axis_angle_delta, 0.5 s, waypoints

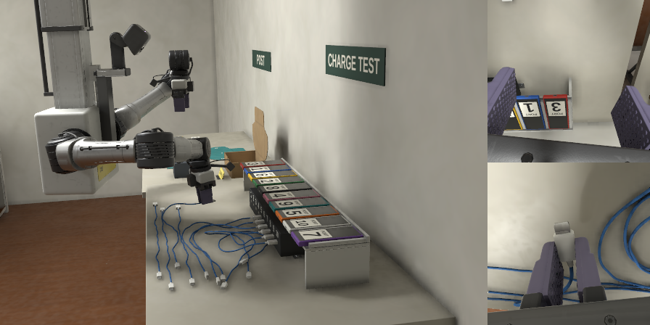R 443 -102 78, 9 6 -99, 50 -86 -1, 16. L 330 207 347, 0 0 -100, 0 100 0, 94. Base. Camera 685 -1866 613, -6 97 -23, 100 5 -3

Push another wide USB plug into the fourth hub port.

right position: 8.1 -3.5 -3.3; rotation: -0.01 0.01 -1.00 17.4; gripper: 0.0
left position: 0.0 0.0 0.0
base: 0.0 0.0 0.0
